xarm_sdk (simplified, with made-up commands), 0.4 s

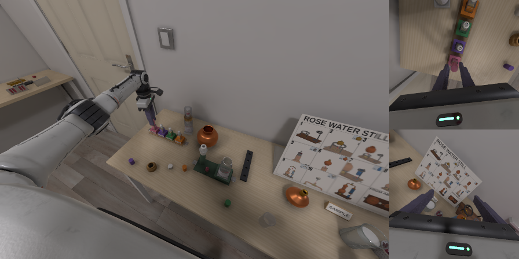R 336 -514 1056, 83 1 -55, 28 -87 41, 128. L 599 449 832, 0 0 -100, -96 -29 0, 31. Base. Head 20 46. Camera 146 27 1341, 66 23 -72, 33 -94 0
right.set_servo_cartesian([335.7, -513.6, 1056.4, 143.5, -46.7, 46.4])
right.set_gripper_position(850)
left.set_servo_cartesian([599.5, 448.7, 831.9, 179.9, 0.1, -73.0])
left.set_gripper_position(208)
base.move(0.0, 0.0, 0.0)
head.move(19.5, 45.7)

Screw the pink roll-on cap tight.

right.set_servo_cartesian([335.7, -513.7, 1056.4, 143.5, -46.7, 46.5])
left.set_servo_cartesian([598.8, 449.5, 831.6, 180.2, 0.2, -72.7])
left.set_gripper_position(101)
